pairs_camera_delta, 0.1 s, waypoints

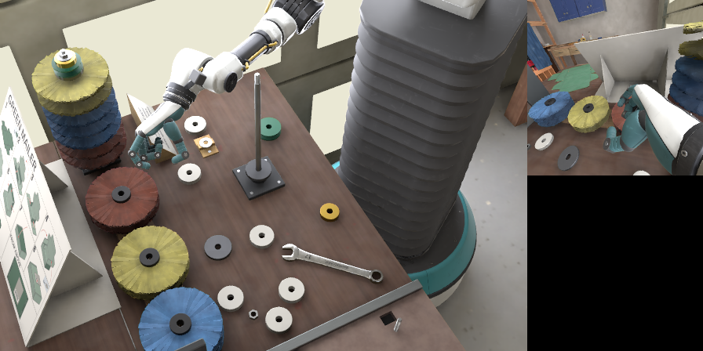R -209 -14 1381, 16 98 10, -93 18 -31, 28, tips 17 17 107, 16 77 108, 6 44 74, -10 40 66, -21 39 60. Base. Camera 1242, 0 -59 -81

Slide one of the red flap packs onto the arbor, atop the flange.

position x=-21 y=+15 z=+5 rotation rx=+3.9 ry=+3.8 rz=+4.1 grip=-1 thumb thumb_x=+0 thumb_y=+0 thumb_z=+0 middle middle_x=+0 middle_y=+0 middle_z=-1 ring ring_x=+0 ring_y=+0 ring_z=+0 little little_x=+0 little_y=+0 little_z=-1 | base forward=+0 left=-1 turn_left=+0.1
